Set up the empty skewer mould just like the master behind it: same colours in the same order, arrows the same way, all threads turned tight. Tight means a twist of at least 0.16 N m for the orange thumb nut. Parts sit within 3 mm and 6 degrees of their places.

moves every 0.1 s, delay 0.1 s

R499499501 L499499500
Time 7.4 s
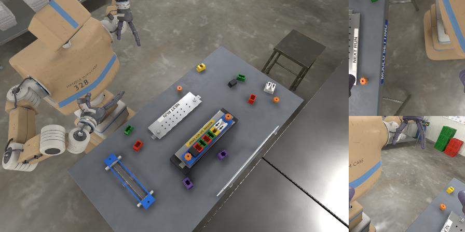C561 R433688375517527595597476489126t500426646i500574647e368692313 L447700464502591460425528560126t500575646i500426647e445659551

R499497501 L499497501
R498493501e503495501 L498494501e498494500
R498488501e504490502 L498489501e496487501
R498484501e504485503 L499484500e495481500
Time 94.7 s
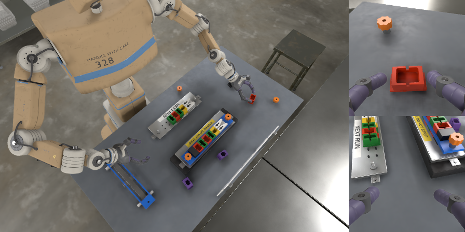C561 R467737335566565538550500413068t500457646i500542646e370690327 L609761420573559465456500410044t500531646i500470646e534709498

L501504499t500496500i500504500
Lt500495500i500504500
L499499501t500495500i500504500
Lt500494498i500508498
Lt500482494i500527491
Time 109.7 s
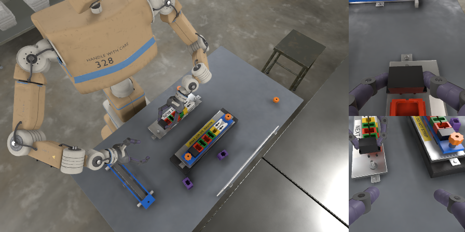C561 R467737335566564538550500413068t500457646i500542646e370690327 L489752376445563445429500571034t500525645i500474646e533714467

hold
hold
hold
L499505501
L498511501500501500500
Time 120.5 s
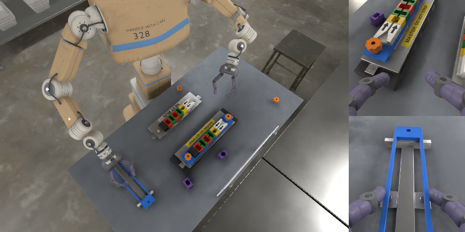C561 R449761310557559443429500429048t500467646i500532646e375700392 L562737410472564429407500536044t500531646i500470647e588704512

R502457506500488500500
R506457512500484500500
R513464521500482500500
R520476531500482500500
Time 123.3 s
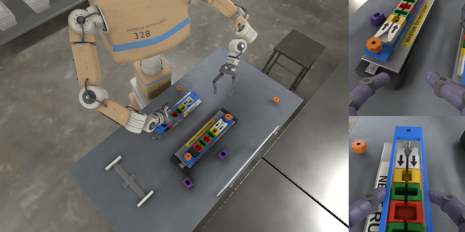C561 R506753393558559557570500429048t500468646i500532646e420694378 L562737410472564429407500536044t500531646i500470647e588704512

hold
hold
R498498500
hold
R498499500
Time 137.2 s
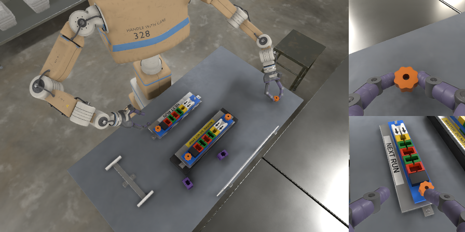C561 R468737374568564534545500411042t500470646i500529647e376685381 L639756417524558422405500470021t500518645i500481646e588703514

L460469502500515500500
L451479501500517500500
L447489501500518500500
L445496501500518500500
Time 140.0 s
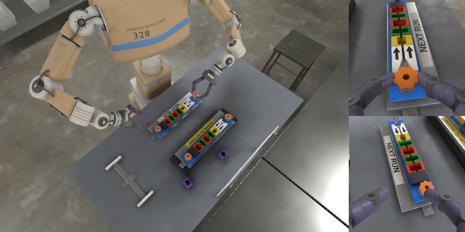C561 R467737374568564534545500411042t500470646i500529647e376685381 L531753418437558448436500577021t500518645i500481646e580711509

L500505501
L500504501
L499502501
L500500501500500499500
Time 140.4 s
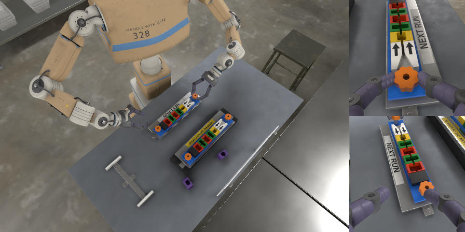C561 R467737374568564534545500411042t500470646i500529647e376685381 L531755418437558448436500577021t500518645i500481646e579712509

hold
hold
R505500500497498506500i500499500 L500500501501500500500t500477490i500535482
R511500499493497512500 Lt500492497i500513496
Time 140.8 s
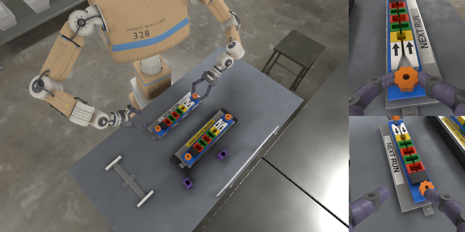C561 R469737373564569534546500411042t500470646i500529647e378685380 L531755418438559448436500577021t500519645i500481646e580712508

R515500498491497515500e532491481 Lt500501500i500499500
R515501498491497515500e534486481 Lt500503500i500497500
R514501498491497515500e536483482 Lt500504500i500495500
R513502498491497515500e538481484 L499499501501501499500t500502500i500498500
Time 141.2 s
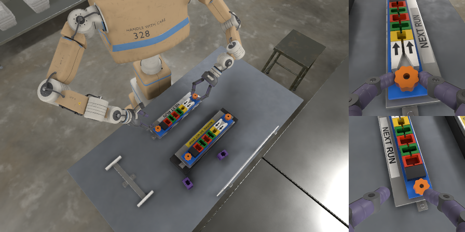C561 R474738372549583528550500413041t500470646i500528647e391680373 L531755418438559449436500577028t500522645i500478646e580712508

R512503499491497515500e541481486 L499498500504504495500t500504500i500496500
R512504499491497515500e542480489 L499496499507507491500t500504501
R511506499491497515500e543483493 L499496499509508488500i500497501
R509508499490497515500e544483496 L498497500509509487500e511484461
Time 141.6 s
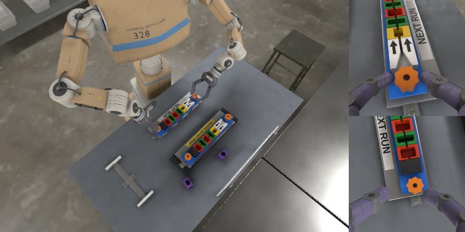C561 R478741371528594518554501416041t500470646i500528647e408672368 L531755418441570459443500582035t500526646i500474646e582709499

R508509500490497514500e542483499 L498497500509509486500t500501500e511480460
R507509501490497513500e542484502 L499497500509508486500i500499500e508478459
R506509501490497513500e544486506 L498496499508508486500e503477458
R505510501490498513500e543488509 L498496499508509486500e500476458
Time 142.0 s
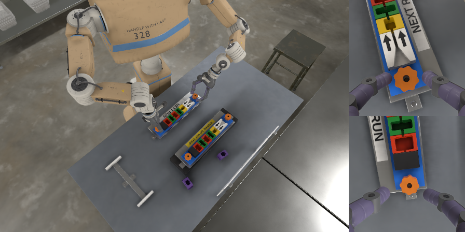C561 R481746370508600506557500418041t500470646i500528647e425665368 L531755418453584475453500588038t500527646i500473647e585701483

R503512500493499509500e531492508 L498497499508509485500e497474457
R500514500e515497504 L497497500507509485500e496469457
R499513501e505500502 L497497499506509485500
R498511502e503501501 L497497499506509485500
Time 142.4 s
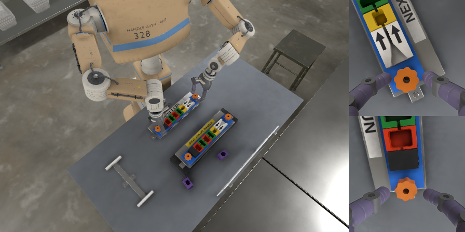C561 R482752369499600500558500419041t500470646i500528647e433663370 L531754418470595489465500594038t500527646i500473647e583689466

L497497500506508484500
R499501501 L497497500505508484500
L498497500504509484500
L498498501504508486500
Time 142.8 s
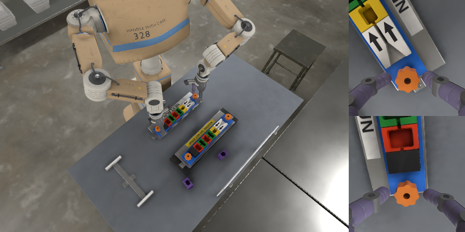C561 R482754369500600500558500419041t500470646i500528647e434663370 L531754417492600498477500597038t500527646i500473647e576676451

L499498501502505491500
L499498501501502496500
L500499502
hold
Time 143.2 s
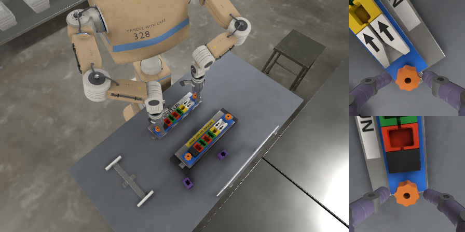C561 R482754369500600500558500419041t500470646i500528647e433663370 L531754417500600500482500598038t500527646i500473647e571671446

hold
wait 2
R500498502
hold
hold
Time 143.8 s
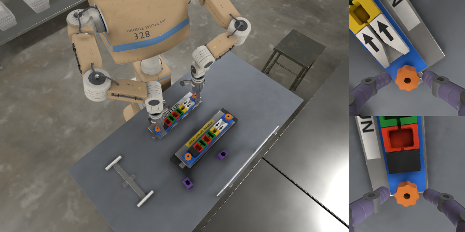C561 R482754370500600500558500419041t500470646i500528647e434663370 L531754417500600500482500598038t500527646i500473647e571671446

R500499501
hold
R499499501500488500500t500503499i500496499 Lt500495500i500505500e500495499
R499499501500467500500t500511497i500484495
R499498501500451500500t500504499i500494499 L499498501500501500500i500505500e499493498
R499498502500446500500t500512497i500483495 Lt500495500i500505500e499493498
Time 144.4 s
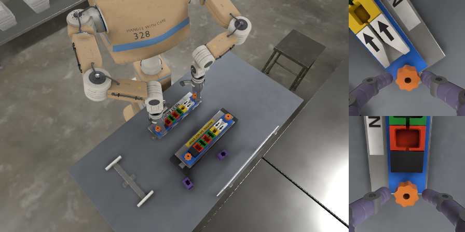C561 R482754369500600500580500441028t500476644i500521645e434661370 L531754417500600500482500598030t500523646i500476647e571669446

R499498502500446500500t500497502i500505502 L499499501500512500500t500501500i500505500e498484496
R499499502501445500500i500506502 L500499501500533500500t500501500i500505500e498474495
R500499503501445500500t500495502i500507502 L500498502500548500500t500493498i500508497e498475496
R499499502500446500500 L500498503500554501500t500480493i500525489
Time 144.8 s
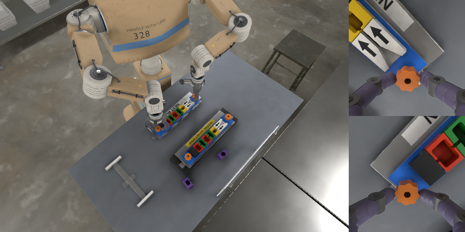C561 R482754369500600500599500516032t500476646i500524646e435657371 L531754417501600500514500599027t500524646i500480647e570661444

R500498501500446500500t500499500i500501500 L500499502500555501500t500470486i500539477
R500498501500445500500i500499500e508487503 L500499501500556500500t500469484i500544472
R499498501500446500500 L499498501500555500500i500545471
R499498501500445500500 L499498501500556500500
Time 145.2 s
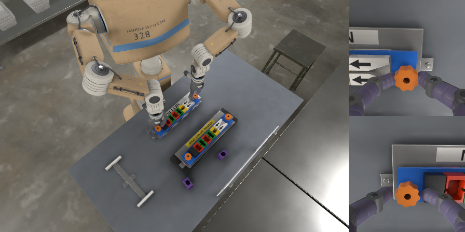C561 R482754369500600500558500581035t500474646i500526647e437652372 L531754417500600500581500559021t500519645i500481646e569657443

R499499501500445500500 L499498502500556500500
R500499501500446500500 L500498502500555500500t500470484
R500498502500447500500e504499502 L500498502500554500500
R499498502500446500500e501502500 L500498502500555500500
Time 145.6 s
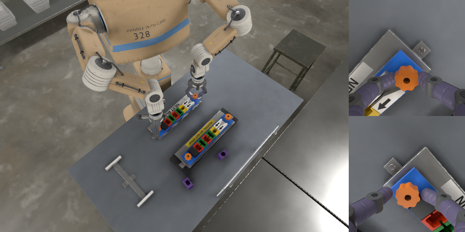C561 R482754369500600500483500599035t500474646i500525647e439649373 L531754417500600500599500483021t500519645i500481646e567653442

R499499501500445500500e498504498 L500498502500556500500
R500499501500446499500 L500498502500555500500
R500499502500445500500e501501500 L500498502500556500500e492487497
R500497501500445500500 L500498502500556500500
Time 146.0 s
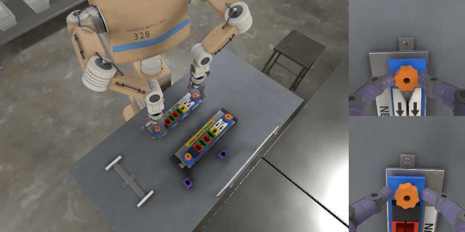C561 R482754369500600500418500557035t500474646i500525647e439649372 L530754417500600500556500417021t500519645i500481646e565649441

R499499501500445500500e501501500 L501498502500556500500
R500499501500445500500e500503500 L501498501500556500500e498496499
R500499502500446500500 L501498501500555500500
R500498501500445500500e501501500 L501498501500556500500e500500500
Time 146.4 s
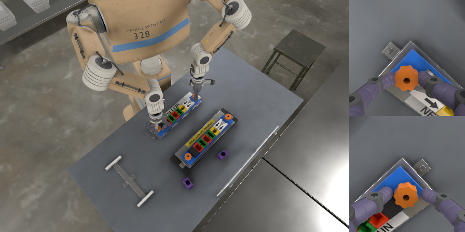C561 R482754369500600500402500481035t500474646i500525647e439649373 L530754418500600501478501402021t500519645i500481646e562646441

R500498501500445500500e498503498 L501498501499556500500
R499499501500445500500 L501498501499556500500e503502501
R500499501500446500500 L501498501500555500500e504504501
R500498502500446500500e505493503 L501498501500555500500
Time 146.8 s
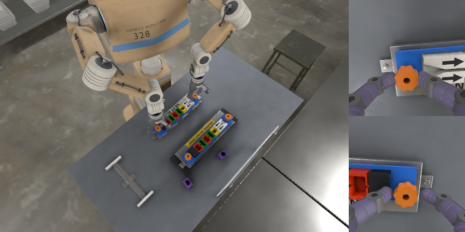C561 R482754369500600500454500411035t500474646i500525647e440648373 L531754418500600500409500458021t500519645i500482646e563646441

R500498502500446500500 L500498500500555500500e500498500
R499499501500445500500e509489507 L500498500500556500500e500501499
R500499501500458500500t500505500i500495500e514484510 L500498500500555500500e500501500
R500498501500478500500 L500498500499555501500
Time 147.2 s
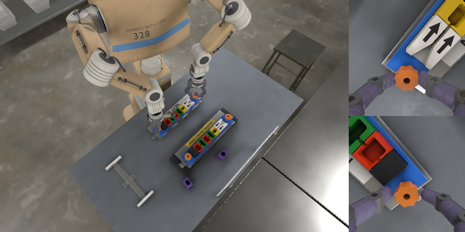C561 R482754369500600500521500402035t500474646i500525647e444643376 L531754418500600501404500528021t500519645i500482646e562646441

Rt500505500i500495500 L500498500499555501500
Rt500505500i500495500 L499498500500556500500
Rt500500499i500495500 L499498500500543500500t500484494i500525489e481483496
Rt500507498i500490497 L499498501500523500500t500501500i500501500
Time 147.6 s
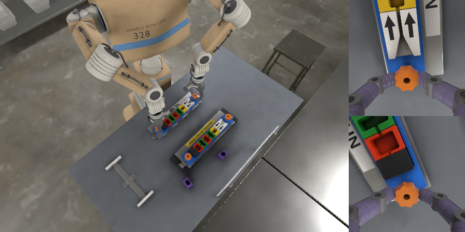C561 R482754370500600500531500405025t500479647i500520647e445642376 L531754418500600500457500590021t500519645i500481646e558641440

Rt500519492i500473488 Lt500502500i500498500
Rt500531485i500460475 L499498501t500504500i500496500
Rt500532483i500457472
R499498501t500533483i500457472 Li500498500
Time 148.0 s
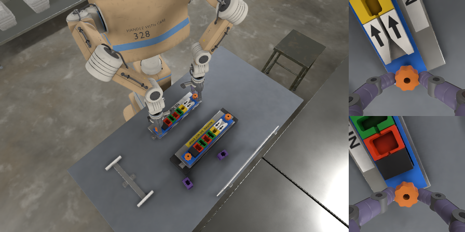C561 R482754370500600500531500405021t500481645i500518646e445642376 L531754417500600500462500593029t500524646i500478646e556639440

Rt500532483 Li500497500
Lt500501500
hold
L501499502
Lt500501500
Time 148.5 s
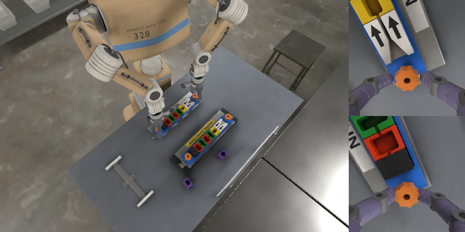C561 R482754370500600500531500405021t500481645i500518646e444642376 L531754418500600500462500593033t500525646i500475646e556639440

hold
hold
R499498501500523500500 L499499501500477500500
R499498501500546500500e490514492 L499499501500454500500
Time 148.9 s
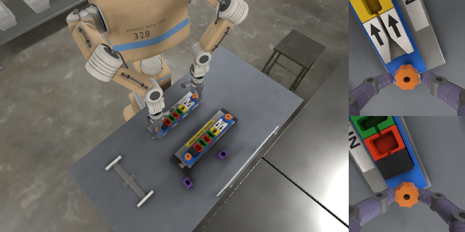C561 R482754370500600500519500402021t500481645i500518646e444643376 L531754418500600500451500587034t500525646i500475646e557640440

R499498501500556500500e485521489 L499498500500444500500e516515503
R499498500500556500500 L499498501500444500500
R499498500499557500500 L499499501500443499500
R499498501499557500500 L500499501500443499500
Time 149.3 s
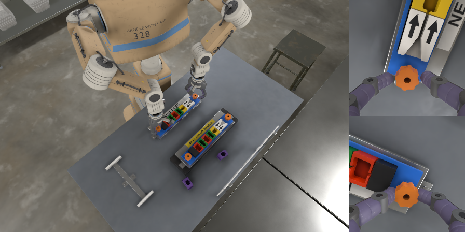C561 R482754370500600500441500419021t500481645i500518646e439650372 L531754418500600501403500524034t500525646i500475646e563646441

R499498500499556500500 L500499501500444499500
R499498500500557500500 L499499501500443500500
R499498500500558500500 L499499501499442499500
R499498500499558500500 L499499501500443499500
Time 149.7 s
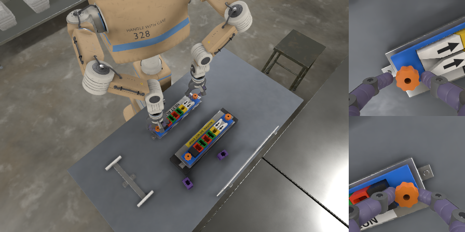C561 R482754370500600500401500489021t500481645i500518646e436655371 L531754418500600500417500444034t500525646i500475646e566651442

R499498500499557500500e500508499 L499499501500444500500
R499498500499558500500 L499499501500442500500
R499498500499556500500 L500498501500443499500
R499498500500557500500 L500498501500443499500e501507500
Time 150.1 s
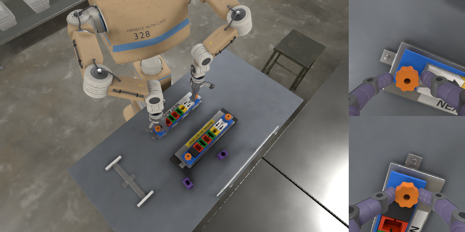C561 R482754370500600500425500566021t500481645i500518646e435660370 L531754418500600500485500401034t500525646i500475646e569657443

R499498500500557500500 L499499501500443500500e500504499
R499498500500557500500e500501501 L499499501500443500500
R499498500499558500500 L499499501500443500500
R499498500499557500500e501497501 L499499501500444499500
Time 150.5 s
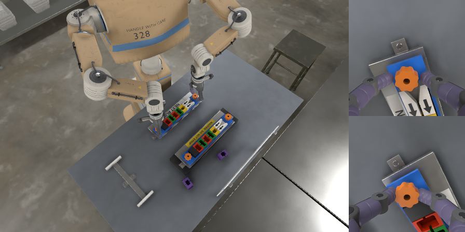C561 R482754370500600500498500600021t500481645i500519646e434662370 L531754417500600500562500422034t500525646i500475646e570659444

R498498500499558500500 L499499502500442499500e502507502
R498498500500557500500e502498500 L500498501500443499500e500499500
R499497501500556500500 L499498501500443500500e499499499
R499497501500557500500e503499501 L499499501500442500500e500499499
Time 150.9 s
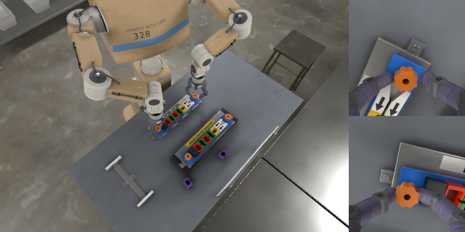C561 R482754370500600500580500560021t500481645i500519646e434662370 L531754418500600500600500505034t500525646i500475646e570660444

R499498501500558500500e502500501 L499499501500442500500e501500500
R499498501499557500500e502497501 L499499501500444500500e499499499
R499497501499557500500 L500498501500444500500e500499500
R499497501500558500500e503499500 L500498501500442499500
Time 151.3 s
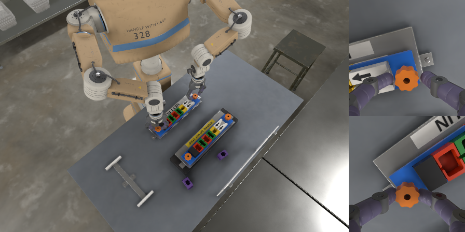C561 R482754370500600500600500492021t500481645i500519646e434662370 L531754418500600500572500569034t500525646i500475646e570660444

R499498501500557500500 L500499501500443499500e501501501
R499497501500557500500 L499499501500443500500
R499497500500557500500 L499498501499443500500e501505501
R499498501499552500500t500524489i500465481 L499499502500448500500t500496500i500505500
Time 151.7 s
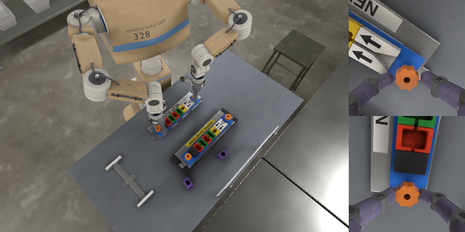C561 R482754370500600501552501415021t500481645i500518646e433665370 L531754418500600500486500599034t500525646i500475646e570662444

R499498501499534500500t500509497i500487496 L500499502500466500500
R499497500500513500500t500499500i500501500 L500499501500487500500
Rt500497500i500503500 Lt500496500i500505500
R499498501t500496500i500505500 Li500499500
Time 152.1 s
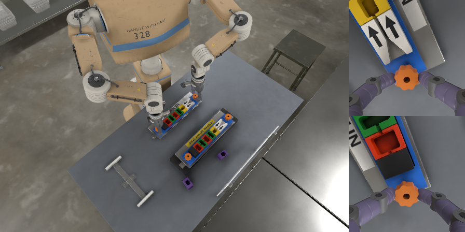C561 R482754369500600500533500406026t500478646i500520647e433666370 L531754418500600500467500594026t500522646i500479647e571663445

Lt500490497i500517494
Rt500499499 Lt500478490i500533483
R500499502500496500500t500499500i500502500 L499499501500503500500t500470484i500545472
R500499502500477500500e504493501 L499498501500523500500t500470484i500543473
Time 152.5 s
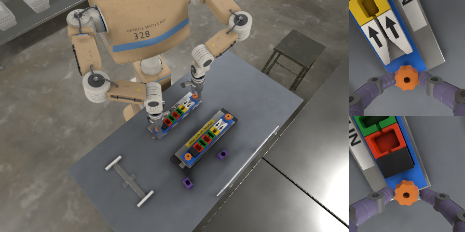C561 R482754369500600500535500407032t500476645i500524647e433666370 L531754418500600501468499595021t500519645i500481646e571663445

R500498502500456500500 L499498501499544500500t500470484i500544473
R500498501500445500500t500499500 L499498501499555500500i500543473
R499499501500443500500 L499498501500557500500
R500498501500443499500 L499498501500557500500e496486497
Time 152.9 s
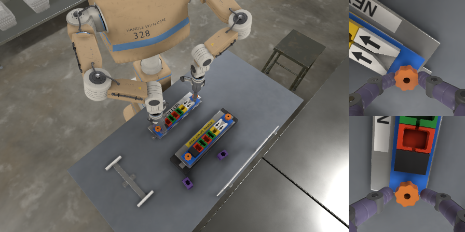C561 R482754369500600500588500453034t500475646i500525647e434662370 L531754418500600500538500592021t500519645i500481646e570660444

R499498502500443500500e505487501 L499498501500557500500
R499498501500443500500 L499498501500558500500
R500498501500443500500 L499498502501557500500
R500499501500443500500 L500498502501557500500
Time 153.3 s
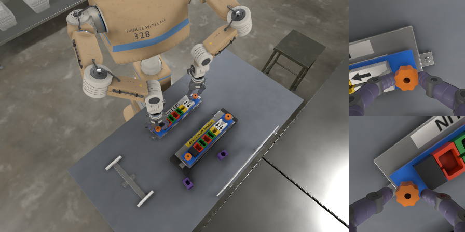C561 R482754369500600500591500542034t500474646i500525647e435657371 L531754417500600500597500525021t500519645i500481646e568655443

R499499501500442500500e508489502 L500498502500558501500e496488499
R499498502500442500500 L500498502500557501500
R500498502500444500500 L500498502500556500500
R500498501500444500500 L500498502500557500500
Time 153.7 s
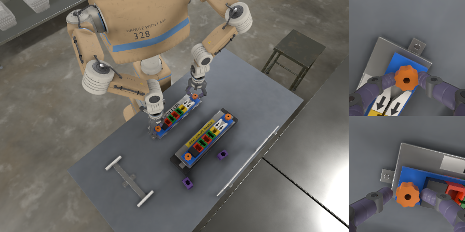C561 R482754369500600500539500592034t500474646i500525647e437652372 L531754417499600501588501453021t500519645i500481646e565650442

R499498501500444500500 L500498502500557500500e491487497
R499499501500443500500 L500498502500557500500
R499499502500442500500e504500502 L501498502500557500500e496494499
R500498502500443500500e502505501 L501498502500557500500
